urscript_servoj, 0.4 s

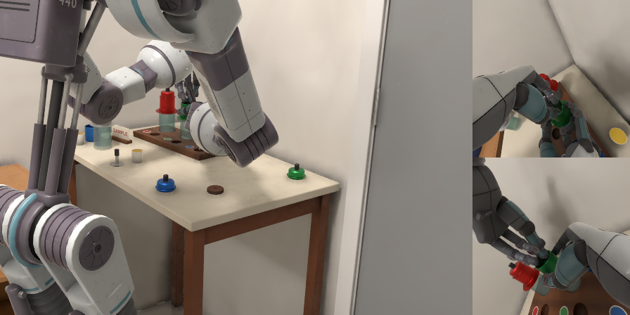R joints 53 -2 -60 60 -37 -19 154, 826 322 114, 33 91 -25, 94 -34 0, 30, tips 22 23 153, 22 90 155, 9 56 79. L joints 53 12 -14 77 -18 -104 69, 827 328 160, 0 0 -100, -34 -94 0, 6, tips 21 -44 153, 34 -70 155, 9 -71 154. Torso joints 542. Base. Camera -803 -813 581, 82 48 -30, 51 -86 4
servoj([0.9218, -0.0293, -1.0482, 1.0420, -0.6397, -0.3284, 2.6881]) # right
rq_move(191) # right
set_thumb([0.022, 0.023, 0.153]) # right
set_index([0.022, 0.090, 0.155]) # right
set_middle([0.009, 0.056, 0.079]) # right
servoj([0.9241, 0.2050, -0.2503, 1.3399, -0.3197, -1.8119, 1.2073]) # left
rq_move(241) # left
set_thumb([0.021, -0.044, 0.153]) # left
set_index([0.034, -0.070, 0.155]) # left
set_middle([0.009, -0.071, 0.154]) # left
set_torso([0.542])
set_base([0.000, 0.000, 0.0000])

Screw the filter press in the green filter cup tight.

servoj([0.9219, -0.0304, -1.0478, 1.0381, -0.6417, -0.3276, 2.6880]) # right
rq_move(223) # right
set_thumb([0.021, 0.036, 0.151]) # right
set_index([0.024, 0.076, 0.152]) # right
servoj([0.9222, 0.2039, -0.2514, 1.3396, -0.3195, -1.8074, 1.2071]) # left
rq_move(255) # left
set_thumb([0.022, -0.053, 0.150]) # left
set_index([0.033, -0.066, 0.154]) # left
set_middle([0.009, -0.067, 0.152]) # left
